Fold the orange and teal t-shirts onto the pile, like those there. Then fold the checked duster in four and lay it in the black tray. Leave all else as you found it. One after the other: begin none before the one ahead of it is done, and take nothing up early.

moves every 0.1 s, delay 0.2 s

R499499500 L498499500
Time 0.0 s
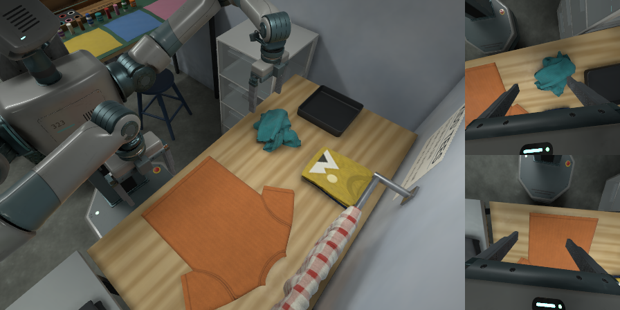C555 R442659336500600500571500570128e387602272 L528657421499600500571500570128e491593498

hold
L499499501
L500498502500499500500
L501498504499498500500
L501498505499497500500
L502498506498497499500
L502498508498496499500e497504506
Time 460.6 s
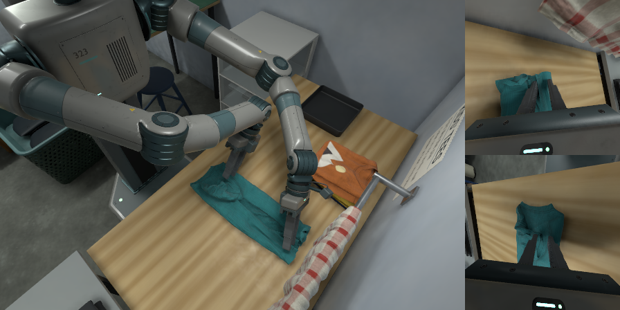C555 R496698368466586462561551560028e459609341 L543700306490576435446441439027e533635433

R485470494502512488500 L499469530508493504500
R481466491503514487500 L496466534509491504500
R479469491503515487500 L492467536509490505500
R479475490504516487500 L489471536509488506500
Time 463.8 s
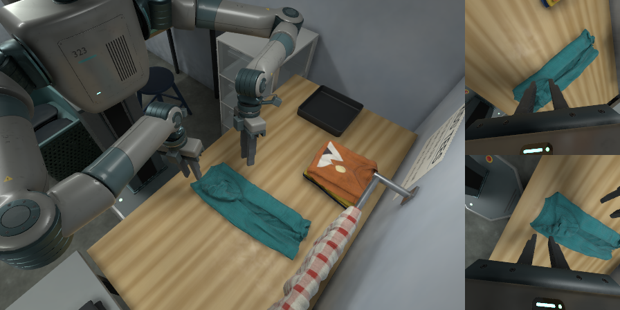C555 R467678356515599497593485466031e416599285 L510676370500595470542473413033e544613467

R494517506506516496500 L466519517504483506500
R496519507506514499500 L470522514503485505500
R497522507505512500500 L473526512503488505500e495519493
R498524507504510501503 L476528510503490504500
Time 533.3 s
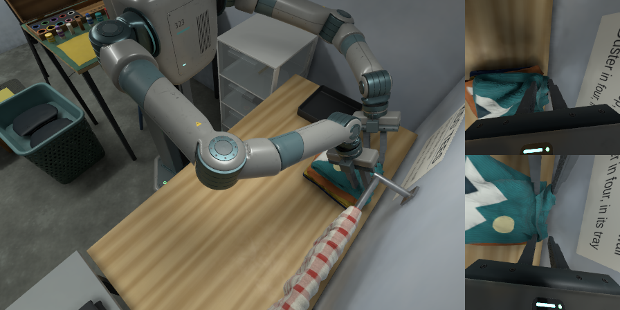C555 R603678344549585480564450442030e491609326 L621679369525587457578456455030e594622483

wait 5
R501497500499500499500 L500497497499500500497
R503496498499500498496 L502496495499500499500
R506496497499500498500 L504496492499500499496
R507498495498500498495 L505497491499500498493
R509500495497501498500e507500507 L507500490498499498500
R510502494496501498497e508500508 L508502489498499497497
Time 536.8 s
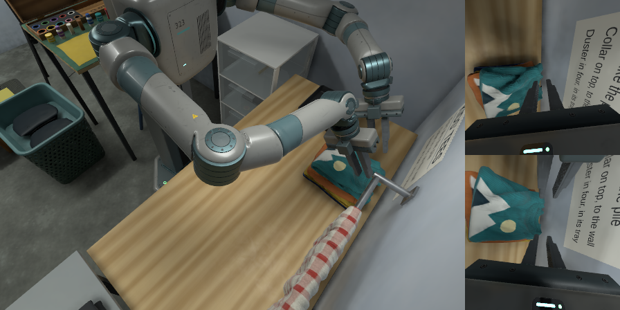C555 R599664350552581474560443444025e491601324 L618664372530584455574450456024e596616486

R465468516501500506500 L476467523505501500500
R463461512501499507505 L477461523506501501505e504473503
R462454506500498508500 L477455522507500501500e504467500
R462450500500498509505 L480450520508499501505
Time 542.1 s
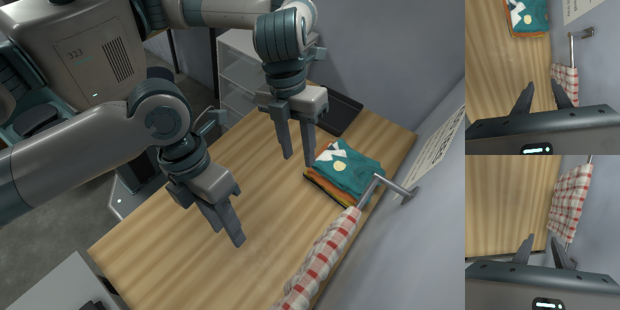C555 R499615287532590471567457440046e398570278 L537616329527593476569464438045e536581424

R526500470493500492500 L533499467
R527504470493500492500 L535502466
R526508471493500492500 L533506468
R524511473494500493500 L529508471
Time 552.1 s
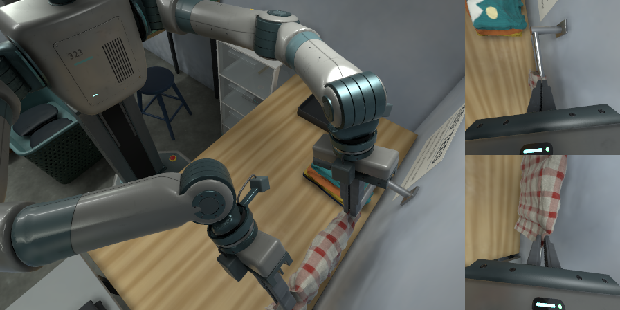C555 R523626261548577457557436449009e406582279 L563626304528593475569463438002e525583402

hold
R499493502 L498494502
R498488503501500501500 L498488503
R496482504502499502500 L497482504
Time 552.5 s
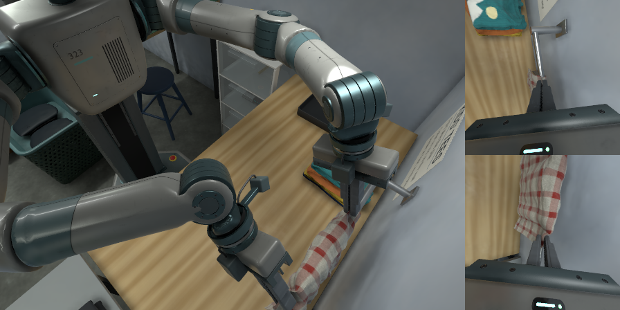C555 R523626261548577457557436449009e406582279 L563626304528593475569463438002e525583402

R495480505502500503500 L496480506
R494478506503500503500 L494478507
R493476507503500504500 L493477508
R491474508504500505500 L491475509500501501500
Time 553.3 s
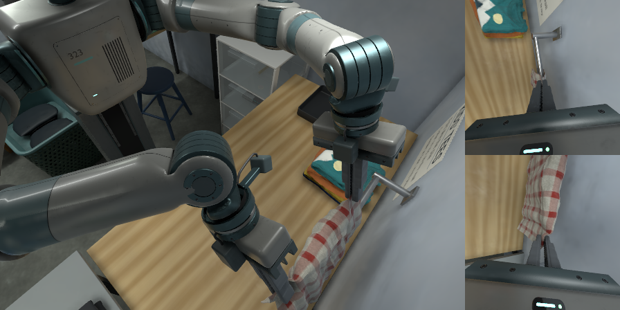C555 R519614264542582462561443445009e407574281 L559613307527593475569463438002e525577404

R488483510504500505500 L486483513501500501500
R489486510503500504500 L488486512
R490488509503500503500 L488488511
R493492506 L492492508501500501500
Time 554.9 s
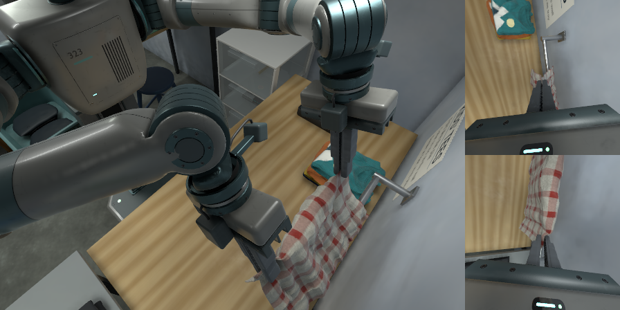C555 R513604270535588469566453441009e407567283 L552603314525594477570466437002e527571409

hold
hold
hold
hold
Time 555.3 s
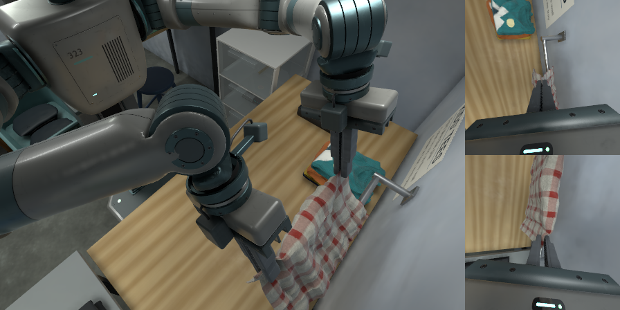C555 R513604270535588469566453441009e407567283 L552603314525594477570466437002e527571409

hold
hold
hold
hold
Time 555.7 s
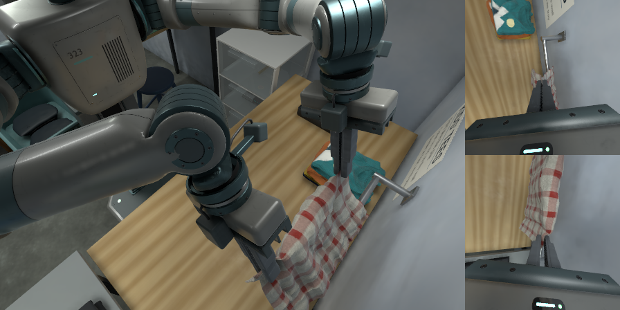C555 R513604270535588469566453441009e407567283 L552603314525594477570466437002e527571409

hold
hold
hold
hold
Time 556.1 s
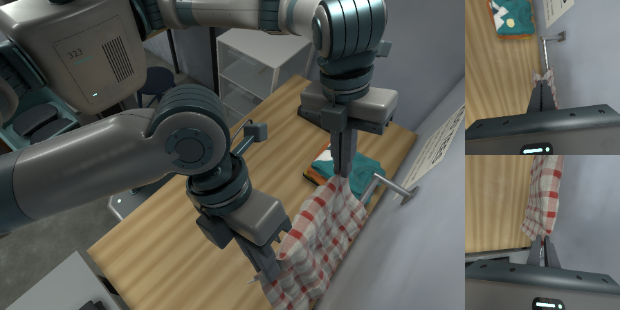C555 R513604270535588469566453441009e407567283 L552603314525594477570466437002e527571409

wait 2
R491497508502500502500 L492498507
R483495515504500505500 L485496513501500501500
R476493520506500507500 L479496518502500502500
R475494522506500508500 L476496519502500503500
R475496521507500508500 L476497520502500503500
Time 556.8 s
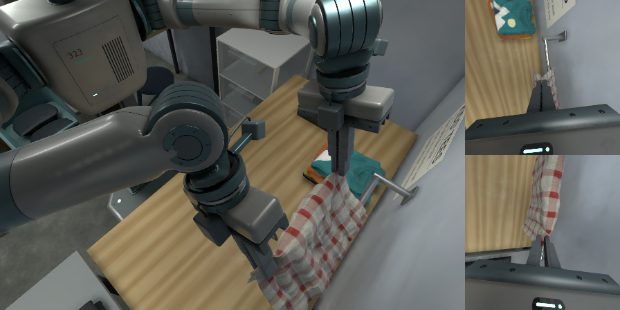C555 R511604271534589470567455440009e406566283 L551603315525594477570466437002e528571410

R476498520507500508500 L475498520502500503500e504494510
R477499518506498508500e498496501 L474500520503499503500e503489513
R478501517505497507500 L472501521503497503500e502484514
R478503516504495505500 L470503522502495503500e503486514
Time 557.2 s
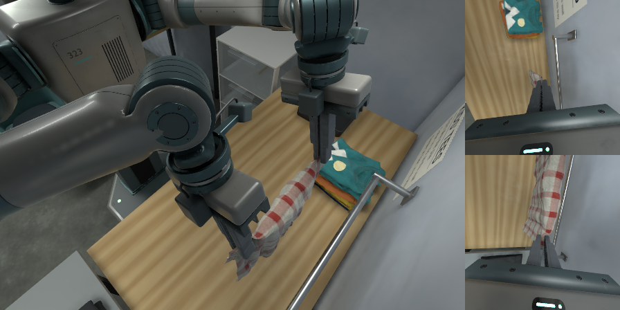C555 R503602278525594477570466437010e405564283 L543602322522595479571470437002e530571414

R477508515503493504500 L468508523502493504500e503492511
R477513514503491503500 L467513523502492504500e504497511
R478518513503491503500 L465518523503491504500e503497510
R480521511503491504500 L464521523503491504500e503498509
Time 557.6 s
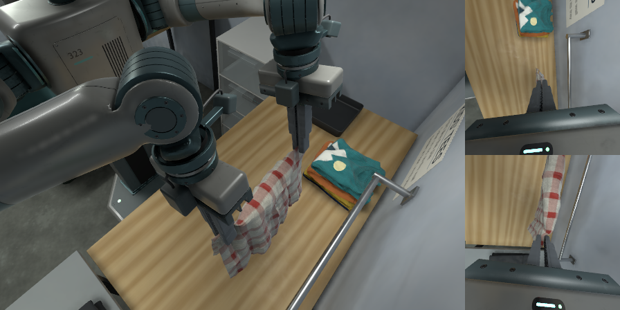C555 R495603284520597483575474440010e402563281 L533604329521596483575473440002e532566420

R484523509503490504500 L462523522503490505500e502501505
R489523505502486504500 L460524521502487505500
R493524501502483504500 L458525519502483505500
R496526498501480504500 L455526517501479505500
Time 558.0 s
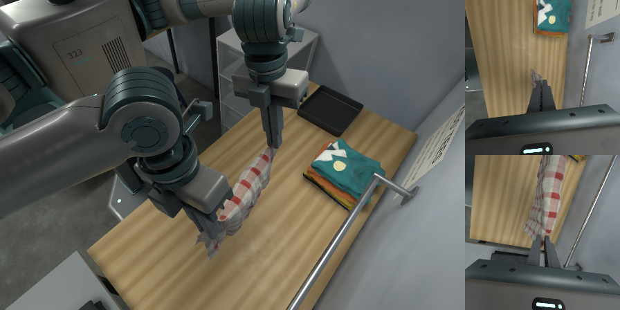C555 R489611288518598488583479448010e397568278 L521611337518598488582478448002e533565424

R498527497501478504500 L453527514501477505500
R499529496501477504500 L450528511501477505500
R499529496501477504500 L449529508501477505500
R499530497500477504500 L450530504501477505500
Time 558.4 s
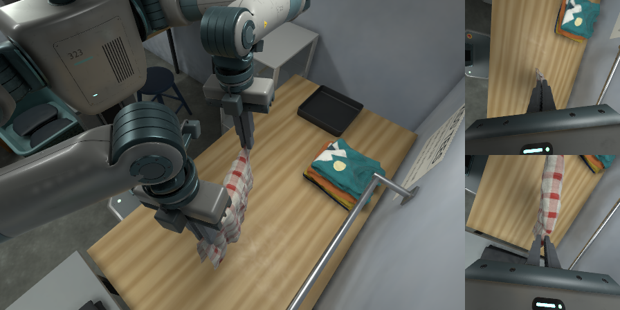C555 R487620287515599494593484468010e396574276 L506620343516599493593483468002e533568423

R500529497500477503500 L452530501501476505500
R501528498500477503500 L456529498501476505500e490512474
R502526498500477503500 L460527496500477504500
R502525500500477503500 L464525493499477504500
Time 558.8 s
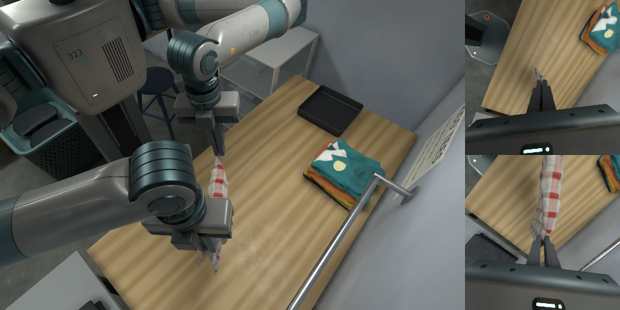C555 R487630286511599499599489495009e397580275 L489631345512599498599488494002e530572415

R503524502499478503500 L467524492499478503500
R504523504498479502500 L469522491499478503500
R506521504498480502500 L470521490499480503500
R507519505498481502500 L472520490498481503500
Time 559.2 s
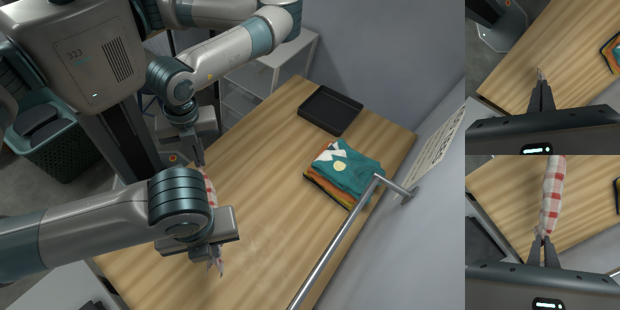C555 R488640285507600502597492522009e399585275 L476640343508600501597492522002e527575406

R507519506499482502500 L473519490498482502500
R507517507499483502500 L476517490498482502500
R507516506499484502500 L477517490499483502500
R507515506499485501500 L479515490499485502500
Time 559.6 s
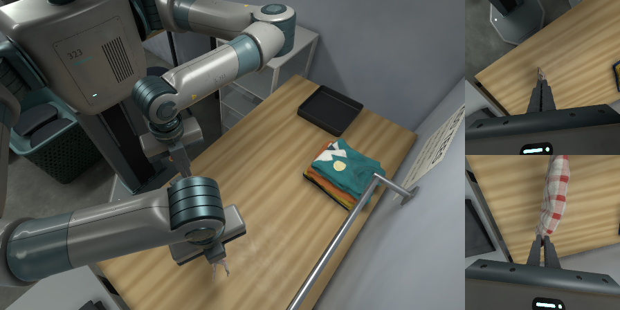C555 R490647286504600501589496545009e403589277 L466647339505600501590495544002e522580399

R507514507499485501500 L481514490499486502500
R507513507499486501500 L482513489498487502500e491516487
R507511507499487501500 L483513489498487502500e491516488
R507511507499488501500 L484512489499487502500e491517488
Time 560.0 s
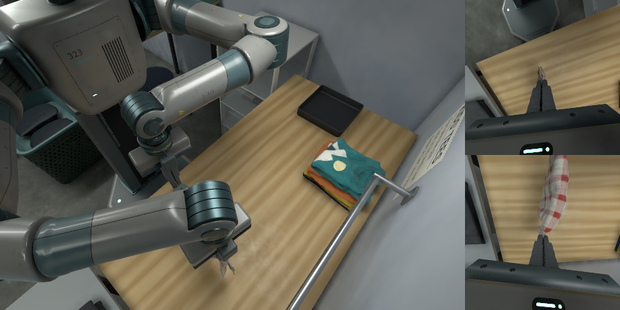C555 R493653288502600501579498561003e407592279 L459653335503600501580497560002e518583393

R507511507499489501500 L487510490499488501500e491512489
R505507505499492501500 L491506493499492501500
L495503497
hold
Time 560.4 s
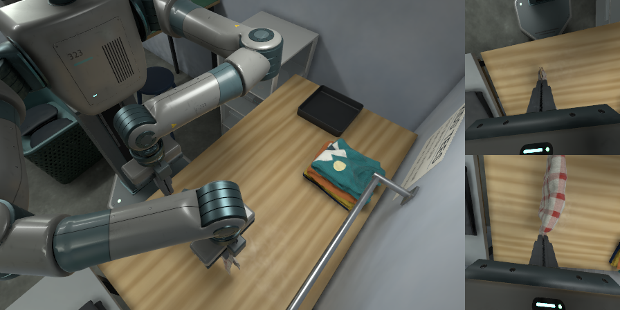C555 R496657290501600500569499572003e410594281 L454658331500600500569499572002e515588389

hold
hold
hold
hold
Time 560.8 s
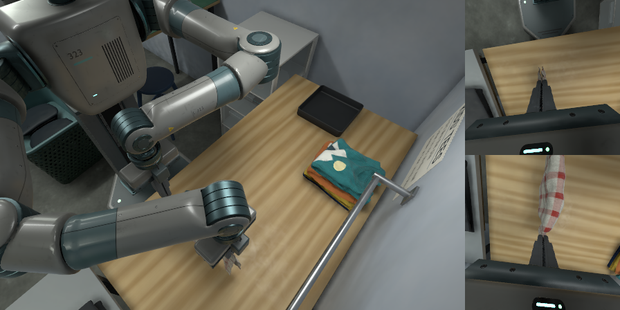C555 R496659290500600500567500575003e411594281 L452659330500600499567500574002e514589388

hold
hold
hold
hold
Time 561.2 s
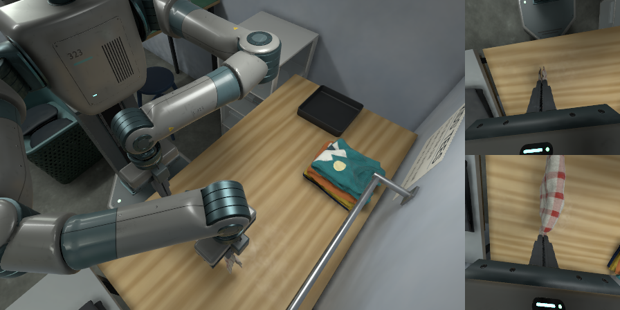C555 R496659290500600500567500575003e411594281 L452659330500600499567500574002e514589388

hold
hold
hold
hold
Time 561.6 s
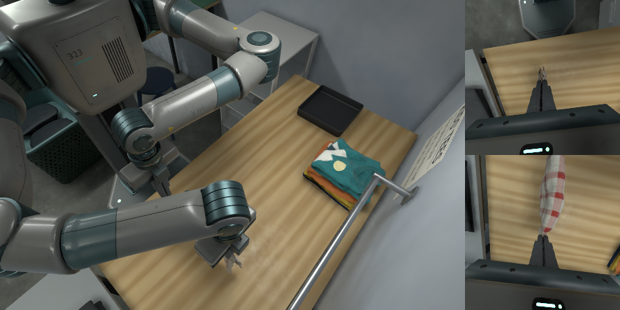C555 R496659290500600500567500575003e411594281 L452659330500600499567500574002e514589388

hold
hold
hold
R502504504 L502504505
R505509508499500501500 L505509508
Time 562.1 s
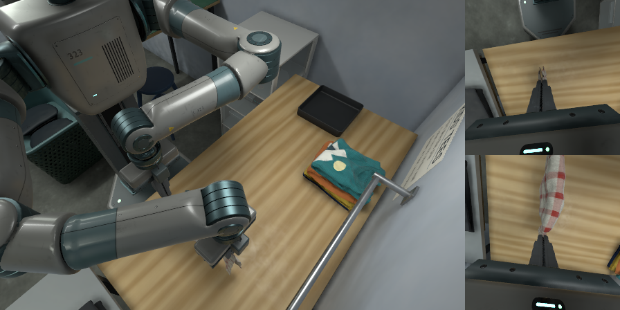C555 R496659290500600500567500575003e411594281 L452659330500600499567500574002e514589388

R508513511 L508513511499499501500
R510514512 L509514512
R511514513499500501500 L510515514499499502500
R511516514 L510516515
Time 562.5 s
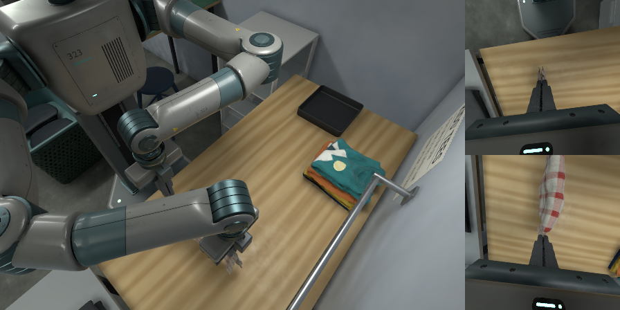C555 R498662292499600499567501575003e413596283 L454662332500600499567501574002e516591390

R511517515498500501500 L511517516499500501500
R513518517498499501500 L512518517499500501500
R515518518 L514518519499500501500
R517519520499500501500 L516519521499500501500
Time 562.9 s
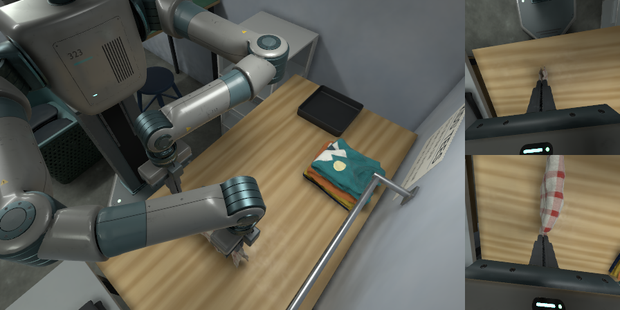C555 R502668297498600498567503574003e418598286 L458668337498600498566503575002e521595395

R518520522499500501500 L518520523499500501500
R519521523498500501500 L519521524498500501500
R520521524 L520521525
R520521525498500501500 L520522526498499501500e518513535
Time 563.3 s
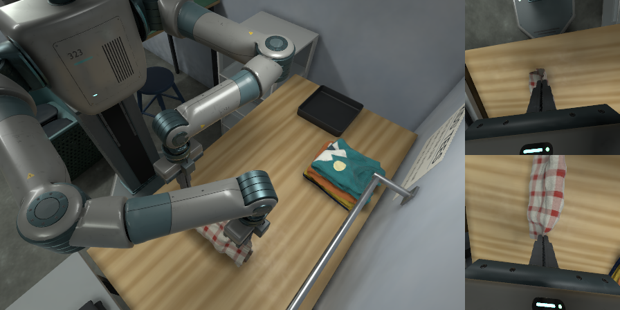C555 R508675304496600497566505575003e426602292 L464675343497600497567505575002e526600403

R520521526 L520522525
R520522525498500501500 L520522525499500501500
R520522524 L519522524499500502500
R519522523498500501500 L519522524
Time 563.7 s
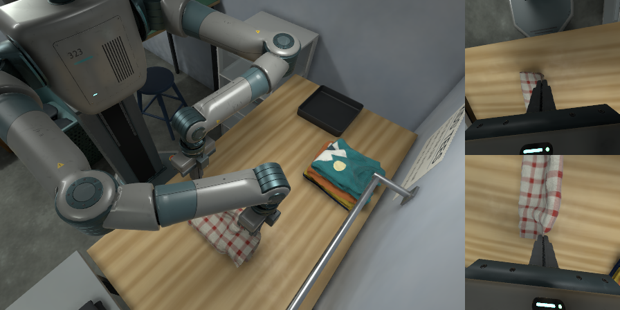C555 R516683312495600495566507574003e434606301 L471683352496600494566507575002e532605414

R518520523 L518521523499500501500
R518519522498500501500 L518519522498500501500
R516517520 L517518521
R515517519498499501500 L515517520
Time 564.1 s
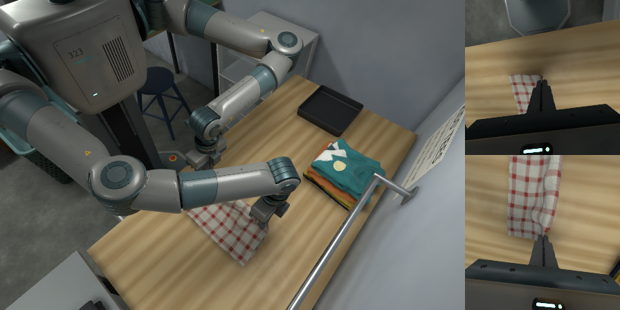C555 R523691320493600493566509574003e443610312 L478691360494600493566509574002e537610426

R513515517 L514516518499500501500
R512514516 L512514515
R511513515499500500500 L512513514498500501500
R510511514498500500500 L510512513
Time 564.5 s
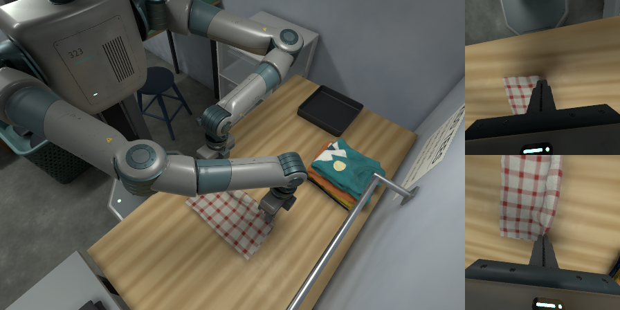C555 R529697326492599492566512574003e450614324 L484697367492599492566511574002e539614437

R510510513 L510511513e503503520
R508509512498500501500 L509510512e503502517
R504506508 L506506508e502501512
Le501501507
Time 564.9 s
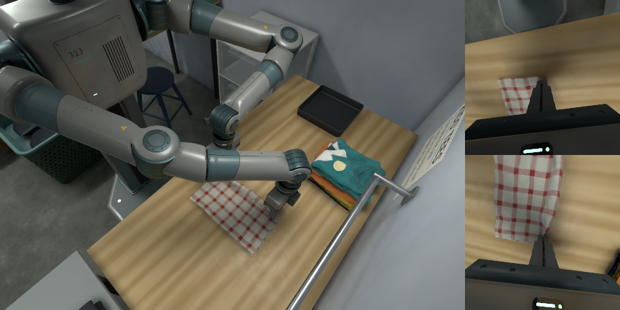C555 R534701331491599490566513574003e455616336 L488701371491599490566513574002e541616445

L500500501500500500500
R496499500
hold
hold
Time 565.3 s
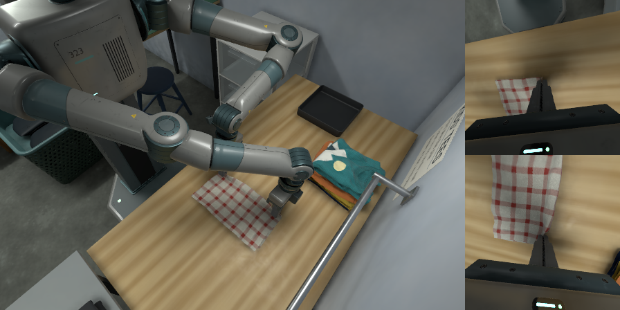C555 R535703332490599489566514574003e458617348 L490703373491599490566513574002e541616448

hold
hold
L498499499
hold
hold
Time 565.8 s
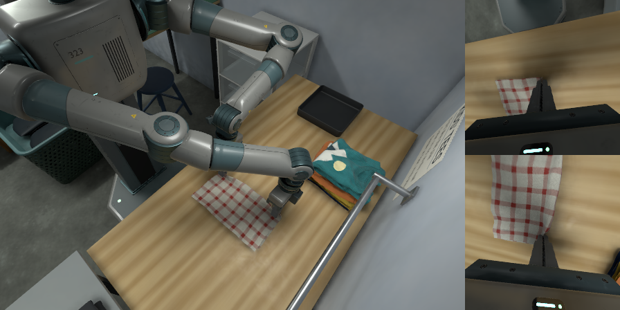C555 R535703332490599489566514574003e458617348 L490703373491599490566513574002e541616448

hold
R497497501500500500529 L499498500500500500529
R497495502 L500496501
R497494503 L501495502
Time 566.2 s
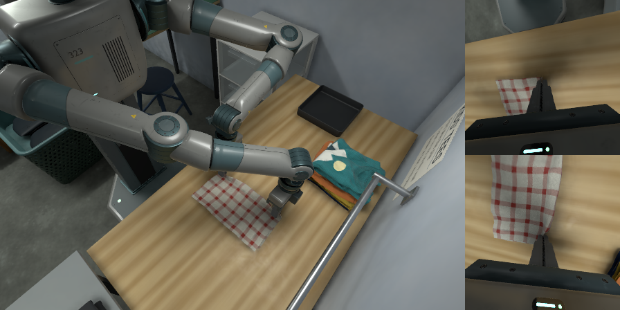C555 R535703332490599489566514574003e458617348 L489703373491599490566513574002e541616448

R497493503 L501494502
R497493502 L500494502
R497493502 L500494502
hold
